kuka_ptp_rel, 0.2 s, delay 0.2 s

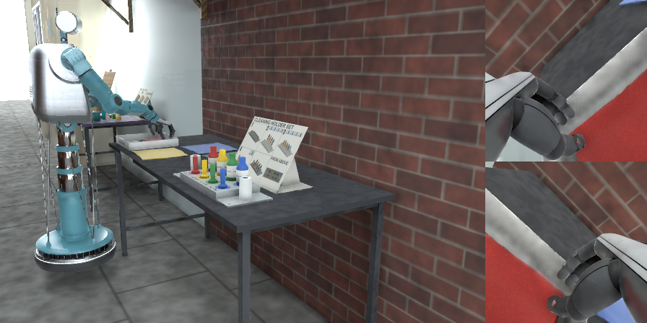R joints 35 3 -41 58 -8 -47 47, 586 -91 56, 14 0 -99, 99 -1 14, 26, tips 15 26 124, 21 67 125, 4 67 125. L joints 34 5 -38 60 -6 -46 42, 587 108 57, 14 0 -99, -99 1 -14, 26, tips 15 -26 124, 21 -67 125, 4 -68 125. Torso joints 438. Base. Camera -421 -2751 532, 49 84 -22, 86 -51 0

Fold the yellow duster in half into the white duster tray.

R: PTP_REL {A1 -0.61, A2 2.41, A3 -1.05, A4 7.43, A5 2.57, A6 -6.02, A7 -0.35}
R: GRIP(26.2)
L: PTP_REL {A1 -1.38, A2 1.65, A3 0.36, A4 7.47, A5 1.39, A6 -5.70, A7 -0.96}
L: GRIP(26.1)
